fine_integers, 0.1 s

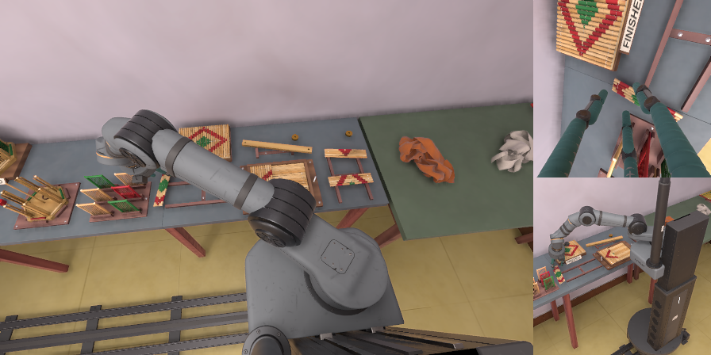R 520 508 76, 36 -1 -93, -49 -85 -18, 58. Base. Head -6 61. Camera 5 162 868, 48 -5 -87, -11 -99 0
52036,50819,7617,-28869,8243,-5498,5810,0,0,0,-1083,10637

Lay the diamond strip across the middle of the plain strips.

52222,51603,6217,-28794,8154,-5552,5810,2,-2,0,-1088,10634
